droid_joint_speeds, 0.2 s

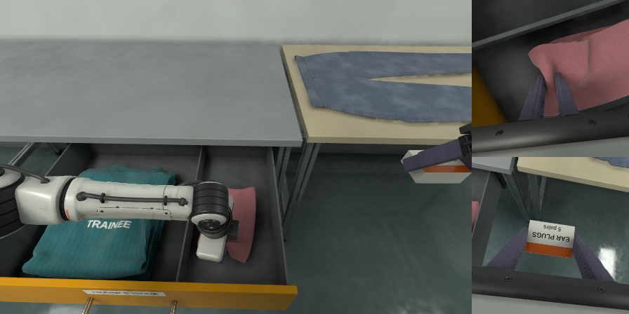R joints 100 88 -85 132 -101 79 44, 432 -358 306, 50 0 -87, 1 -100 0, 78. L joints 67 21 -98 103 55 -77 168, 404 35 31, 17 -3 -99, 97 -18 17, 19. Torso joints 286. Base. Head 0 46. Camera 151 0 612, 70 0 -72, 0 -100 0

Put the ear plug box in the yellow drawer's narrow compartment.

[0.00, 0.00, 0.00, 0.00, 0.00, 0.00, 0.00, 0.42, 0.00, 0.05, 0.00, 0.08, 0.01, -0.01, -0.02, 0.81, 0.000, 0.000, 0.000, 0.00, 0.00, 0.00]
